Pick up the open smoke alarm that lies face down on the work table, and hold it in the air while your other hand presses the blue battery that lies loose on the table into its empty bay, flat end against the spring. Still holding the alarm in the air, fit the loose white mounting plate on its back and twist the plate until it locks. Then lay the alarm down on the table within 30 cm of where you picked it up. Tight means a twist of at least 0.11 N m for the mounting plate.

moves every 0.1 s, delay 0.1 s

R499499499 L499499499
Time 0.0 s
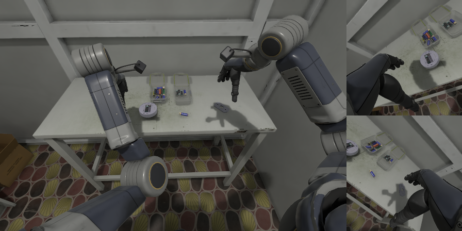C547 R550580364500600500483500599096t515488623i521606624m504606625r487607622l472604602e606574301 L454592364500600500517500401096t515512623i521394624m504394625r487393622l472396602e483594290

Lt500501499i500498499
Lt500508497i500491496m500495498r500498499
R499499498 L499500498t499515492i500484491m500490494r500492495l499495497
Lt501520487i500478485m500481487r500485490l499489492
Lt502518486m500481486r500482488l498482484
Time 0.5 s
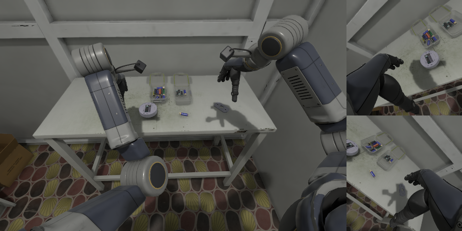C547 R549580364500600500483500599096t515488623i521606624m504606625r487607622l472604602e606574301 L454592364500600500517500402096t515522619i521386621m504387622r487389619l471393601e483594290

Lt499510491i500489489r500488491l499486487
Lt499504495m500493494r500492494
Lr500494495l499496495
Ll499497496
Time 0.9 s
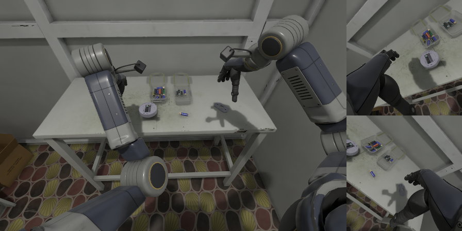C547 R550580364500600500483500599096t515488623i521606624m504606625r487607622l472604602e606574301 L454592364500600500517500402096t515536607i521371608m504370609r487373608l470378587e483594290

Rm500498500
Ri498500500m500481499r500489501l500498501 Lr500499499
Ri496500500m500456485r500458494l502476507
Ri495500500m502444462r502436467l506446496
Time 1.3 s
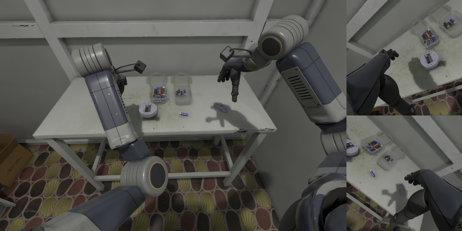C547 R550580364500600500483500599096t515488623i520606624m504596625r487601622l472603603e606574301 L454592364500600500517500402096t515536607i521370607m504370608r487369605l470377586e483594290

Ri496500500m502457456r503447447l507438468
Rm502480467r502475452l504460454
Rl502486464
Rm500498493r500500493l501500485
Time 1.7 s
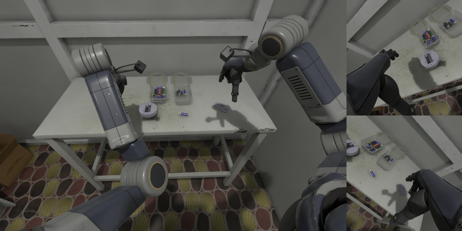C547 R550580364500600500483500599072t515488623i516605624m506544580r490540571l478538570e606574301 L454592364500600500517500402096t515536607i521370607m504370608r487369605l470377586e483594290

Rt500501500i500497501m500500495r500500497l501501493 Lt500499501i500502501m500501501r500501501l501500500
R492509504500502499500t500509501i500486501 L501505504502498496500t500493507i500510508m500509508r500510508l502509509
R480525512500506497500t500512501i500484499 L503515513504496490500t500488510i500512510m500512510r500513510l502511510
R473535518500509496500t500514500i500486496l500500499 L504522518505495486500t500489509i500511509m500512510r500513510l501505505
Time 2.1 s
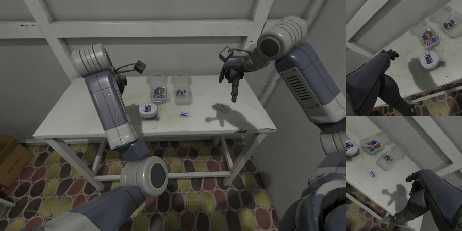C547 R547583366501600500485501599062t515493624i515596626m506544574r490540566l479539560e603575304 L455593366504600502519501402096t515533610i521375611m504374612r487374609l471382591e483595290

R470537520500510496500t500512494i500494494 L504523520506494484500t500491506i500505504m500506504r500505504l500502502
R471537519501509496500t500510492i500495492e476507518 L504523519507493485500t500497503m500501500r500503503
R472537518501509497500t500505493e475507517 L505523518507494485500t500498500i500506502m500503500
R473536518501509497500t500503495e471509517 L506522518506494485500t500505496i500503501m500502501r500502501
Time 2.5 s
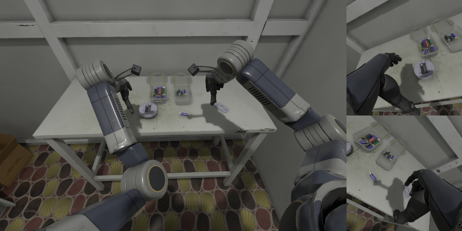C547 R535600375507600499499501600041t515508618i516584618m506544574r490540566l478539559e593579311 L458604375526596512529504404096t515522618i521383618m504382618r487383616l472387596e483599287

R472537518500509496500t500504498i500497500e468509517 L506522518506494485500t500501498i500502501m500502502
R471537518500509496500t497501498i499500500e465507517 L505524519507494485500t500497502i500498499m500499500
R472537519500509496500t499500499e464506515 L505524519507493485500t500485506i500505502m500503500
R474536518501509497500e462507513 L505523518506493485500t500499500i500500501m500501500
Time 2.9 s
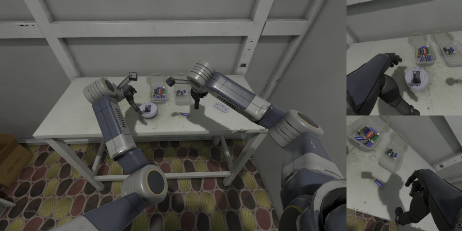C547 R524616383512599497513502599037t514511615i515582616m506544574r490540566l478539559e578582319 L461614384546586523538505408096t515522618i521385618m504384620r487385617l472387596e482602285

R476535515501508497500t501499500i500501500e463507510 L506523518506494485500t500498501i500499500
R479534513501507497500e465507507 L505524518506494485500t500491503i500504502m500503502
R481533512501506498500e466507505 L506524518506494485500t500503499i500499499m500499500
R487524508501504499500 L504517513505495489500t500504498m500499500
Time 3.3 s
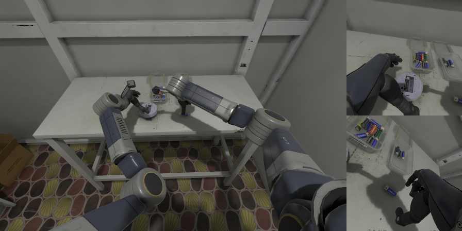C547 R514632391516599495525500597039t515510615i515584616m506544574r490540566l478539559e563585322 L465624393561571535547502412096t515514621i521388620m504387621r487385617l472387596e481604284

R495510502 L501507505
hold
R501498499500500500500
R500499499
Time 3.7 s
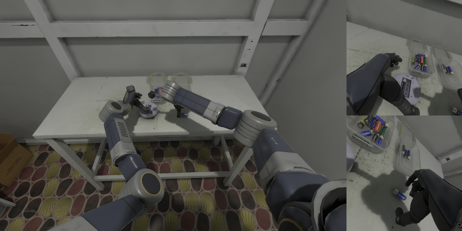C547 R512637392517599496528500596039t515510615i515584616m506544574r490540566l478539559e560586322 L466627396565565539550502414096t515521618i521385619m504385620r487385617l472387596e481604284

hold
hold
hold
R499498498 L500498498
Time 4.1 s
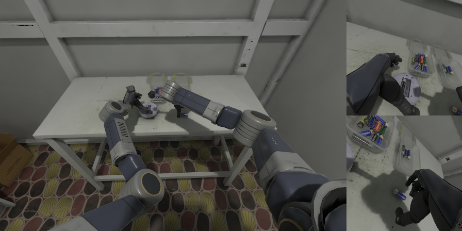C547 R512637392517598495528500596039t515510615i515584616m506544574r490540566l478539559e560586322 L466627396565566539550502414096t515521618i521385619m504385620r487385617l472387596e481604284

hold
hold
hold
R500506499 L501509500
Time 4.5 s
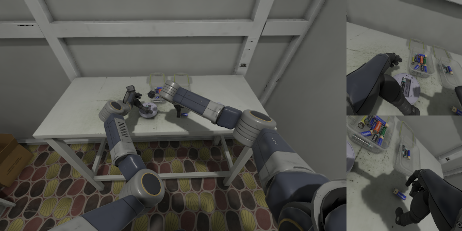C547 R511637392517598495528500596039t515510615i515584616m506544574r490540566l478539559e560586322 L466627396565566539550502414096t515521618i521385619m504385620r487385617l472387596e481604284

R500513499 L503519502
R500515499 L503522502
R500514499 L503520502
R500512498 L502517500
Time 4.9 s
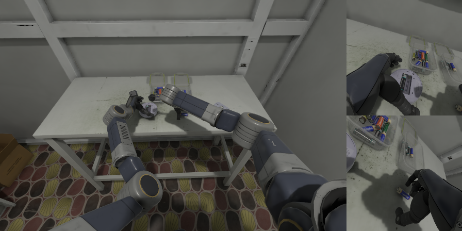C547 R511643392517598495528500596039t515510615i515584616m506544574r490540566l478539559e559588321 L467636397565566539550502414096t515521618i521385619m504385620r487385617l472387596e479606283

R500509498t500503496i500497496 L500513499t500497502i500503502m500504502r500504503l500504503
R500507499t500503500i500497500 L499506499t500489506i500510506m500512505r500512505l500510507
R500505499t501510499i501491499m500500498r500500498l501500498 Li500510506r500512505
R501504499t501506494i501494494m501500500r500500501l501500500 L500500499500499500500t500488504i500512504m500510503r500512502l500510506
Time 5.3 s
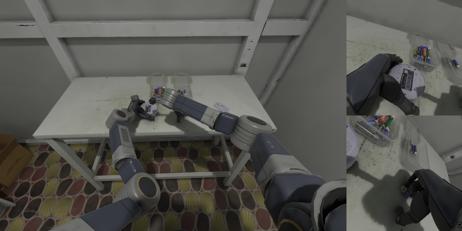C547 R512646392517598495528500596033t515514614i515580614m506544574r490540565l479539559e559590320 L467639398565566539550502414096t515513623i521392623m504394624r487394621l472395602e478607283

R501505498t502509493i502491493m500500501r500500501 Lt500492502i500512502m500508501l500508504
Ri501494495m500500501 Lt500502500i500499500r500505500l500503501
Rt501506498i501494499 Li500503501m500501500r500505500l500504502
Rt501508499i501495500 L500499498t500488502i500510502m500502500
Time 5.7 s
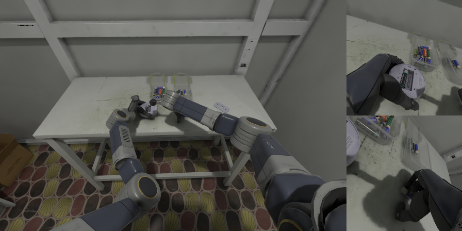C547 R512648392517598495528500596020t517523607i517571608m506544574r490540566l479539559e559591320 L467640398564566540551502414096t515513623i521394624m504400625r488402621l472402605e478607283

Ri501495500 Lt501468504i499523504m500505501
Rt500501499i501494498r500500499 Lt502453503i499524503m500511501
Rt500507496i502486494m500500497r500500497l500500498 Li498523502
Rt500500501i500499500m500500501r500501500l500499500 Lt501455502i498526500m500512499r500505500l501504501
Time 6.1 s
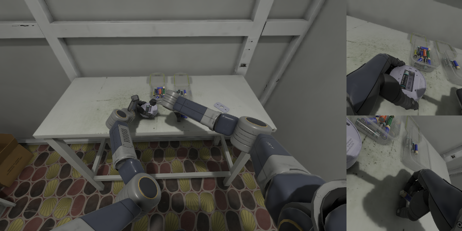C547 R512648392517598495528500596010t517528605i518562606m506544573r490540565l479539559e559591321 L467639398564566540551502414092t515508624i523400626m504403626r488405621l472404607e478607283

Rt500501500i500499500m500500501r500500501 L500502500m501513499
Rt501498502i499506503l500500501 Lt500459501i498527500m501516499
Rt500499501 Lt500461501i498525501
Rt500503501i500497502 Lt499465502i498524502m500516500
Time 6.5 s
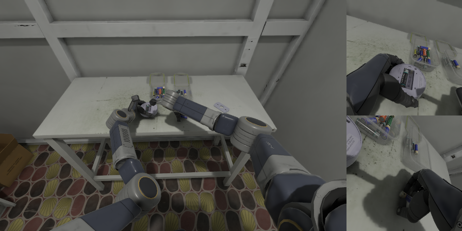C547 R512648392517598495528500596009t518529606i518564607m506544574r490540566l479539559e559591320 L468639398564566540551502414090t516505625i521400624m504401625r488409621l473408608e478607283

Rt500505500i500496501 Lt499467502i499523502
Ri500495500 Lt499469502i499522502m501515500
Rt500504500i501494500 Lt499470502m501514500
Rt500500499i500499500
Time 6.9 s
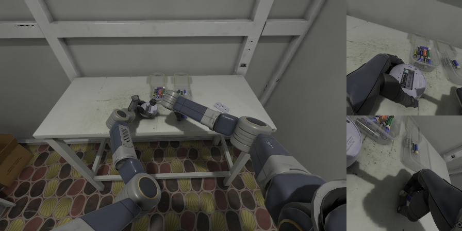C547 R512648392517598495528500596003t518533607i518560608m506544574r490540566l479539559e559591320 L468639398564566540551502414090t516505625i522400625m504401625r488409621l473408608e478607283

Ri500498498m500500499r500500499 Lt499471503
Rt501502497i501496496m500500497r500500497l500500498
Rt501505497i501494496l501500497
Ri501495498m500500497r500500497 Lt500465502i498524502m500516500
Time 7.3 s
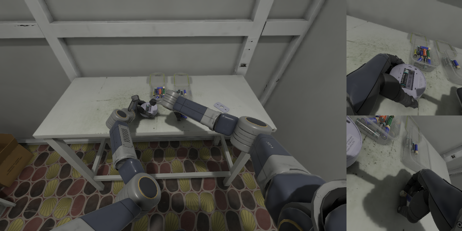C547 R512648392517598495528500596002t518534605i518558607m506544572r490540564l478539558e559591320 L468639398564566540551502414092t515507625i522400625m504401625r488409621l473408608e478607283

Ri501494498m500500497r500500497l501501497 Lt501460502i498526502
Rt500505499m500500497r500500497 Lt501459501i498527501
R500500499m500500497r500500497l500500498 Lm501517499
Rt500505498m500500497r500500497l500500498 Lt501461501
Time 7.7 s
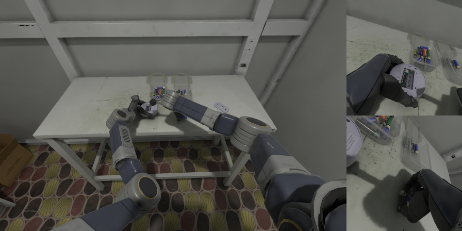C547 R512648392517598495528500596002t518534606i518558608m506544569r490540561l479540555e559591320 L467639398564566540551502414090t515505625i521399624m504401625r488409621l473408608e478607283

Li499528502
Rm500500497r500501497l500501498
R499497498500499500500 L500499499
R498484498501497501500m500500497l500501498 L500490499500501499500
R496470497501495503500e511489504 L502480498500503499500e503492506
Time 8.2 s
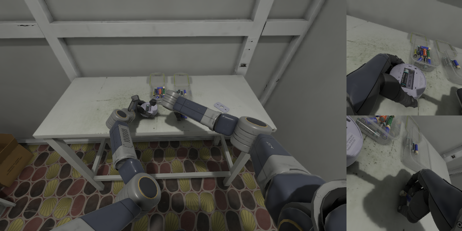C547 R512647392517598495526500596002t518534606i518558608m506544565r490541557l478541552e560590320 L468639397564566539551502414090t515505625i522399624m504401625r488409621l473408608e478607283

R492460494501491506500m500501498r500501499l500501499e516487503 L504471497501507500500e502489509
R487457491502487508500e519490500 L507470495500510500500
R485463491503485509500e518495498 L508476494500513500500
R484472492503485510500r499502499e517499496 L510484493500516500500
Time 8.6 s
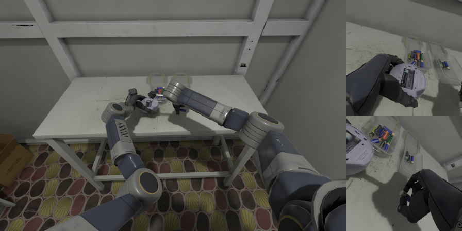C547 R507630390507600500511499599002t518534606i518558608m506545563r490542556l478542551e568586320 L470628396569565532541501409090t515505625i522399624m504401625r488409621l473408608e478603286

R484478492502484510500 L513491492500517500500
R485479491502484510500 L513494492500517500500
R485480491503484510500 L513495492500517500500
R485479491503484510500 L514494492501517500500
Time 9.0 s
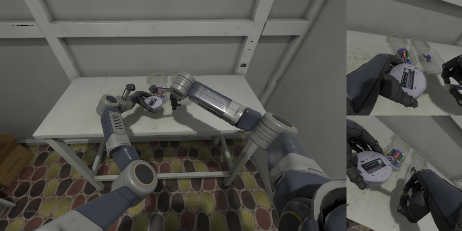C547 R500620387492600504488495599002t518534606i518558608m506545563r490543556l478542551e575587318 L476624392574566513516501401090t515505625i522399624m504401625r488409621l473408608e474600291

R484480491503484510500 L514494491501517499500t502462501i498529501m500518500
R484480492503484510500 L514494492500517499500
R484480492503484510500e507500497 L514495492500517500500
R484483492502484510500 L514495492500517500500
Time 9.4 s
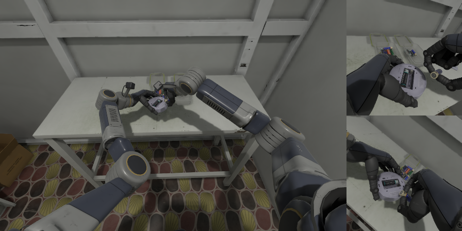C547 R492612384476597505465487593002t518534606i518558608m506545563r490543556l478542551e578588316 L483622389575565493490502401090t515505625i521400624m504401625r488409621l473408608e469596296

R485493492502484510500 L514494491500517500500
R486504492503485510500 L512494492500515500500
R491506495502491507500 L507496495500509500500
L502498497
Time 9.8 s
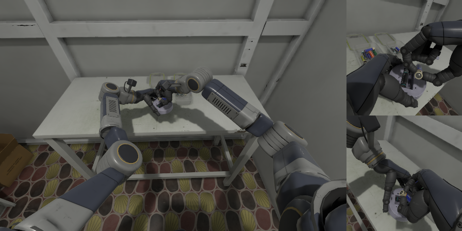C547 R486610381462592501448477582002t518534606i518558608m506545563r490543556l478542551e579593313 L488621385572566476467502406090t515505625i521400624m504401625r488409621l473408608e464591300

hold
hold
hold
hold
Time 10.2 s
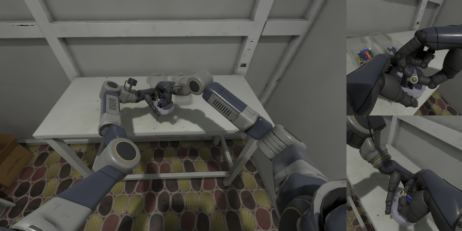C547 R485610381461592501447477582002t518534606i518558608m506545563r490543556l478542551e579593313 L488621385571566475466502406090t515505625i520400624m504401625r488409621l473408608e464591300

R500500498
Lt501463501
R499500498
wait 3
R502504500499499498500
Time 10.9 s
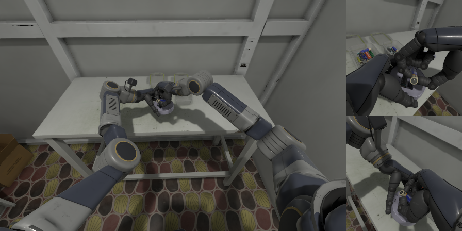C547 R485611380461592501447477582002t518534606i518558608m506545563r490543556l478542551e579593313 L488621385571566475466502406090t515505625i520400624m504402625r488409621l473408608e464591300

R505509501498498498500i501493497
R504511500497498498500
R503510500 Lt500462502i500528502
R501508499t500506497
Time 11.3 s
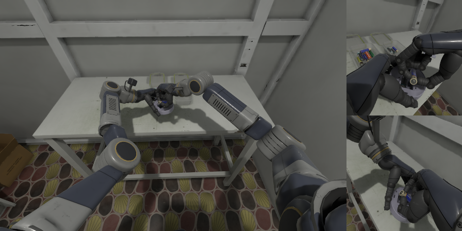C547 R487615381463593497445481581002t518534606i518558608m506545563r490543556l478542551e578594313 L488621385571566475466502406090t515506625i520400624m504402625r488409621l473408608e464591300

R501507499
R502504500
R503502501t501504498i501495497
Rt500501499i500498499
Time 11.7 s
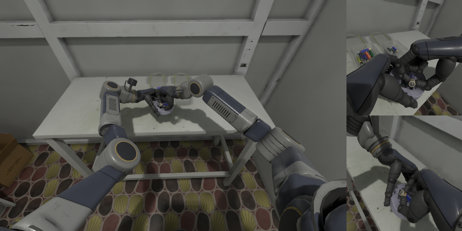C547 R488617381463593497445481581002t518534606i518558608m506545563r490543556l478542551e579595312 L488621385571566475466502406090t514506625i521400625m504401625r488409621l473408608e464591300

Rt500499500i500501500
Rt500497500i500502500
Rt500496501i500503500
Rt500495501i500504500
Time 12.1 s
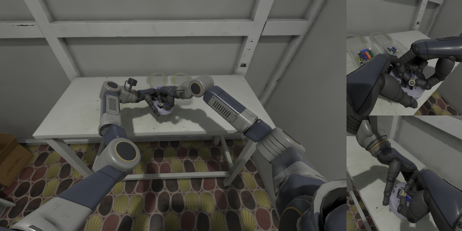C547 R488618382463593497445481581005t518532606i518560608m506545563r490543556l478542551e579595312 L488621385571566475466502406090t514506625i521400625m504401625r488409621l473408608e464591300

Rt499497500i499505500m500499505r500498504l501498502
Rm500498507r500499504l501497503 Lt502463502
Rm500498508r500498507l501498506
R499499499m500500506r500500504
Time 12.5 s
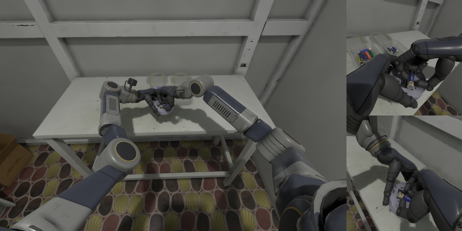C547 R488618382463593497445481581011t517528606i517565608m506543568r490542559l479539553e579595312 L488621385571566475466502406090t514506625i521400625m504401625r488409621l473408608e464591300

Rm500501505l500500503
R500498499r500500502l500500502
R500497499r500500502l500500502
R499493499r500500502
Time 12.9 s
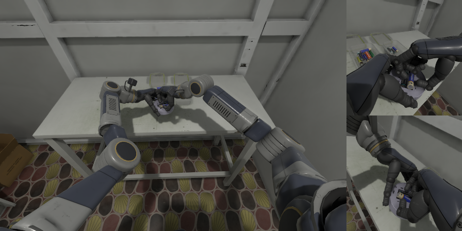C547 R488617382463593497445481581011t517528606i517565608m506543574r490541563l478539558e579595312 L488621385571566475466502406090t514506625i521400625m504401625r488409621l473408608e464591300

R499489498501499499500r500500502l501500502
R498488496504499497500r500499501e501490505
R496489494507499495500r500499501
R495490492510498493500
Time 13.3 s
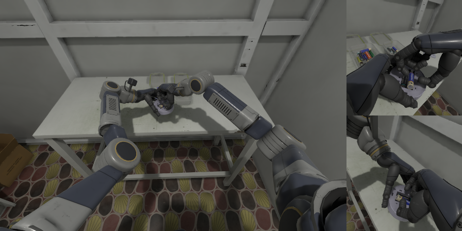C547 R488613381466594500444479580011t517528606i517565608m506544574r490541566l479539560e579592313 L488621385571566475466502406090t514506625i521400625m504401625r488409621l473408608e464591300

R494491491511498491500
R494491492512498491500
R495492492511498492500
R497495494507499495500 Lt503464502i499529501
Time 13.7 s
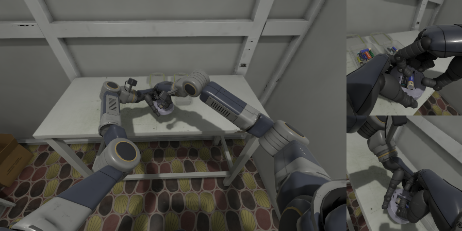C547 R486610379478596516438474574011t517528606i517565608m506544574r490540566l479539560e580589315 L488621385571566475466502406090t514506625i521400625m504401625r488409621l473408608e464591300

hold
hold
Rt501501500
Rt513506503i499506505m500499504r500500501
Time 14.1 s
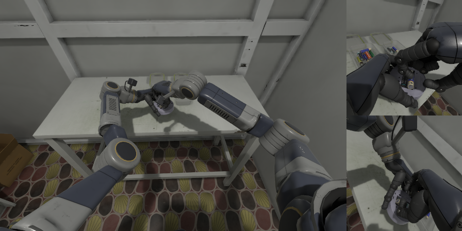C547 R486609378481596519437473573011t517528606i517565608m506544574r490540566l479539560e579589315 L488621385571566475466502406090t515506625i520400625m504402625r488409621l473408608e464591300

Rt535523500i498529510m498509530r500498515l500499504
Rt546540490i505563500m496551551r497523547l496507528
Rt537554475i509567486m498596533r493574549l487539544
Rt510556467i508548480m500596503r493605515l478575526
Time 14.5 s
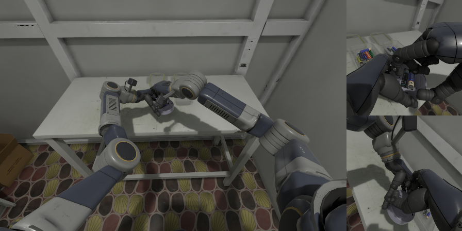C547 R486609378481596519437473573016t558555605i517605619m503566618r489545598l481541576e580589315 L488621385572566476467502406090t516506625i520400625m504402625r488409621l473408608e464591300

Rt493539474i506528484l480573502
Rt494519484i503519486m501528484r500531486l494548484 Lt501458500i500527501m500514499
Rt495501499i499504497m500513491r500505496
Rt497486510i495476512m500477504r501474515l502497502
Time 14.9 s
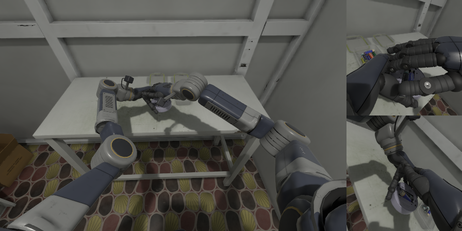C547 R487611377482597518437475574010t562601574i523626612m504627622r483638604l458617591e580590314 L486619387573564476468502405090t516505625i520400624m504401625r488409621l473408608e462590301

Rt487472515i494445516m501432488r503432510l507460515
Rt476460510i496433510m503424457r506409476l516427497
Rt466458497i499446501m503444453r507426453l517429468 L502500498502500501500
Rt473468494i501470496m502480467r504468452l508458460
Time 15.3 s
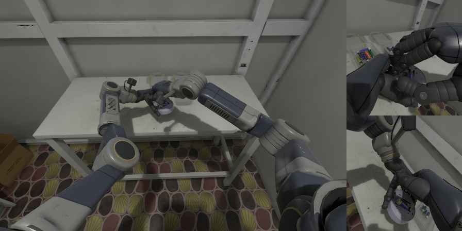C547 R486609378481596519437473573000t544570588i516568629m505552599r488555604l473563599e579589315 L488621385572565475466501406090t515504625i521399624m504401625r488409621l473408608e464591300

Rt483481494l505489470
Rt495494498i501494498m500499494r500500492
R499500499t497497498i500497499m500500495r500500497l501500495 Lt501462501i500527502
R500504500r500500498 L500499498t501465501i500526502m500514500
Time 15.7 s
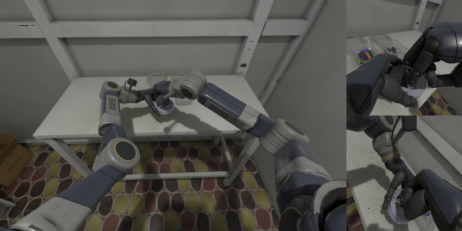C547 R486609378481596519437473573000t523546581i517548624m506543577r490540568l477538561e579589315 L488621385571566475466502406090t515504625i521399624m504401625r488409621l473408608e464591300

R501508500 Lt501467502i500525502m500513500
R502508501i500501500m500500499 Lt501468502i500524502
R503506501i500499500 Lt502469502
R503505501 Li500523502m500512500
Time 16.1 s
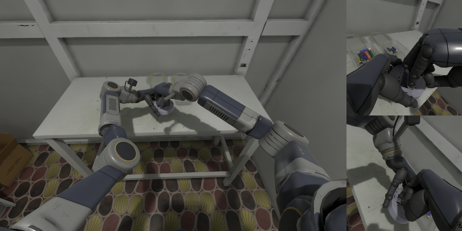C547 R486612379481596519437473573000t521544580i517547624m506543575r490540566l478538560e580591314 L488621385571566475466502406090t515505625i521399624m504401625r488409621l473408608e464591300

R503505501
R503506501i500501500 Lt502469502
R503507501
R503507501 Lt504469502
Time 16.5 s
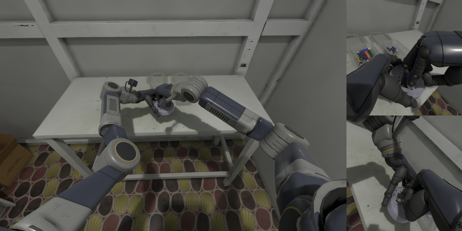C547 R487614380480596519437472573000t521544580i518545624m506543574r490540566l478538560e580592313 L489622385571566475466502406090t513505625i521399624m504400625r488409621l473408608e464592300

R503507500 Li499523502
R501507499 Lt506469502
R500507498500500499500i499503501
R498504496e499498502 Lt508469502
